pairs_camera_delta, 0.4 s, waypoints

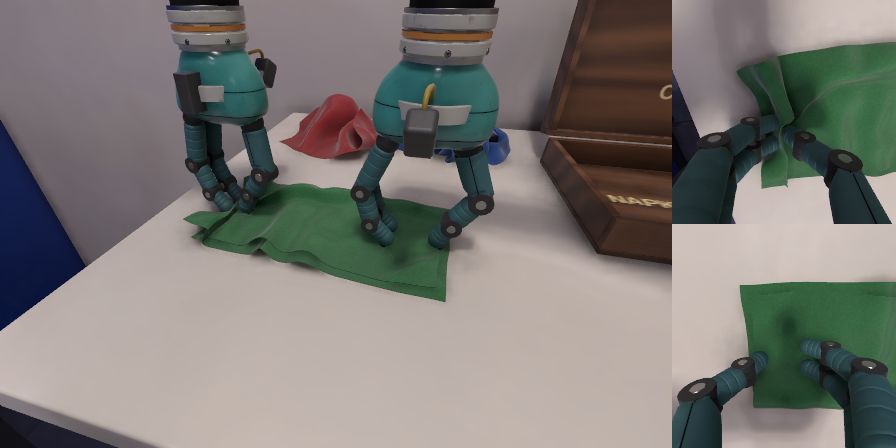R 73 5 308, 0 82 57, -96 -17 24, 30, tips 0 -24 145, 12 23 146, -12 23 147. L -105 -29 356, -1 82 57, 90 25 -36, 1, tips 0 6 147, 12 -12 147, -12 -11 147. Base. Head 14 34. Camera 196, 0 -83 -56

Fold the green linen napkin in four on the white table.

R: position x=+0 y=+2 z=+2 rotation rx=-0.1 ry=-0.1 rz=+0.1 grip=+1 thumb thumb_x=+0 thumb_y=-1 thumb_z=+1 index index_x=+0 index_y=+0 index_z=+0 middle middle_x=+0 middle_y=+1 middle_z=+0 | L: position x=+2 y=+4 z=+1 rotation rx=-0.3 ry=+0.0 rz=-0.1 grip=-1 thumb thumb_x=+0 thumb_y=-21 thumb_z=-11 index index_x=+0 index_y=+17 index_z=-7 middle middle_x=+0 middle_y=+17 middle_z=-7 | base forward=+0 left=+0 turn_left=+0.0 | head pan=+0.0 tilt=-0.1
